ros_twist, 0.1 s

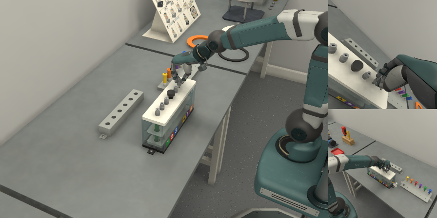R 529 -22 182, 10 -6 -99, 99 -1 10, 4, tips 15 36 124, 24 55 125, 6 56 126. Base. Camera 24 1015 938, 38 -69 -62, -87 -49 2

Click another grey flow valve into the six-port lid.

twist: {linear: {x: 0.000, y: 0.002, z: -0.039}, angular: {x: 0.00, y: 0.00, z: 0.00}}
gripper: {position: 0.000}
thumb: {thumb_x: 0.000, thumb_y: 0.000, thumb_z: 0.000}
index: {index_x: 0.000, index_y: 0.000, index_z: 0.000}
middle: {middle_x: 0.000, middle_y: 0.000, middle_z: 0.000}
cmd_vel: {linear: {x: 0.000, y: 0.000}, angular: {z: 0.00}}
